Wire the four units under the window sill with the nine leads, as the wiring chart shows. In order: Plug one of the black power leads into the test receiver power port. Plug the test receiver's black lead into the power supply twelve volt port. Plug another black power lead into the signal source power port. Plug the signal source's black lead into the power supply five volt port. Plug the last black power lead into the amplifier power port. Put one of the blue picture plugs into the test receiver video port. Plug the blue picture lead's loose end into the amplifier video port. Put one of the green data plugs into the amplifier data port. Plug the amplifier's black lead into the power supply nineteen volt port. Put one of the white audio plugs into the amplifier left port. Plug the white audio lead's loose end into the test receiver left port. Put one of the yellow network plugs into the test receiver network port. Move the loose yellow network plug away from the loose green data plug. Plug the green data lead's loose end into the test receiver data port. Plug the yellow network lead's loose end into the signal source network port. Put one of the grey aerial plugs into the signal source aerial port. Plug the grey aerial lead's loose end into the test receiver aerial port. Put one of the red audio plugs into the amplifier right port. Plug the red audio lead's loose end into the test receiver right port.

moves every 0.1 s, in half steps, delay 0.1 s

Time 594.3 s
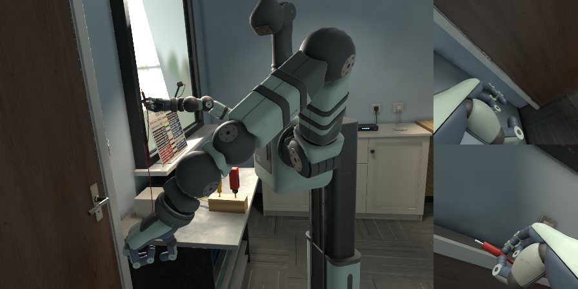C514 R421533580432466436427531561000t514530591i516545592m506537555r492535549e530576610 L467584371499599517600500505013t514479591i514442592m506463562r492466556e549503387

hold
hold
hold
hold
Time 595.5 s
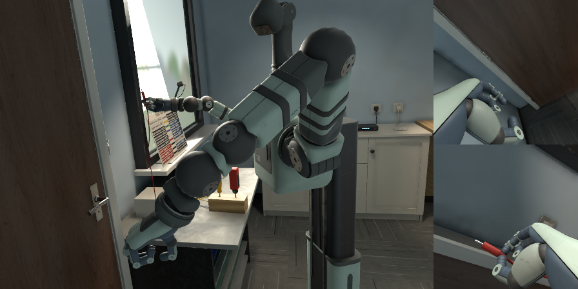C514 R421533580432466436427531561000t514530591i516545592m506537555r492535549e530576610 L467584371499599517600500505013t514479591i514442592m506463562r492466556e549503387

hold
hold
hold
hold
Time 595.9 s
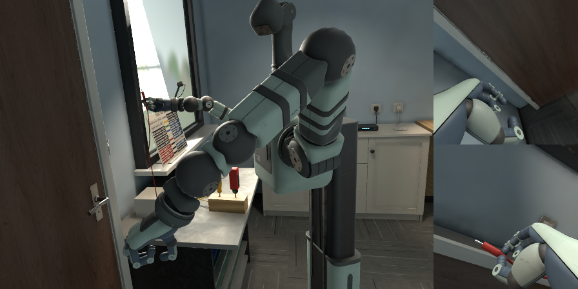C514 R421533580432466436427531561000t514530591i516545592m506537555r492535549e530576610 L467584371499599517600500505013t514479591i514442592m506463562r492466556e549503387

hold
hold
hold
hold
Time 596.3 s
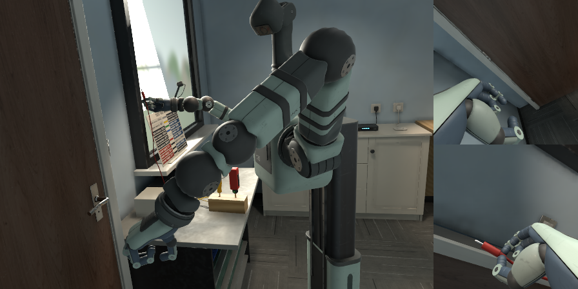C514 R421533580432466436427531561000t514530591i516545592m506537555r492535549e530576610 L467584371499599517600500505013t514479591i514442592m506463562r492466556e549503387

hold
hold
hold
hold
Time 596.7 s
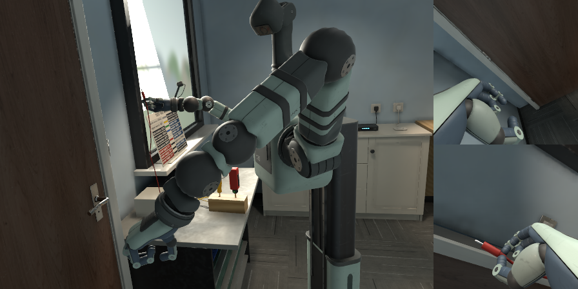C514 R421533580432466436427531561000t514530591i516545592m506537555r492535549e530576610 L467584371499599517600500505013t514479591i514442592m506463562r492466556e549503387

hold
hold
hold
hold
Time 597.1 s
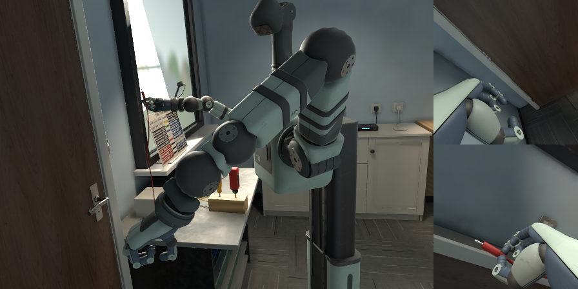C514 R421533580432466436427531561000t514530591i516545592m506537555r492535549e530576610 L467584371499599517600500505013t514479591i514442592m506463562r492466556e549503387

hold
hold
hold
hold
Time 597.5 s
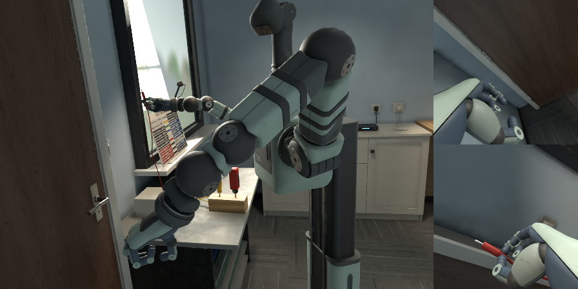C514 R421533580432466436427531561000t514530591i516545592m506537555r492535549e530576610 L467584371499599517600500505013t514479591i514442592m506463562r492466556e549503387

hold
B497496500
B491488500
B484479500
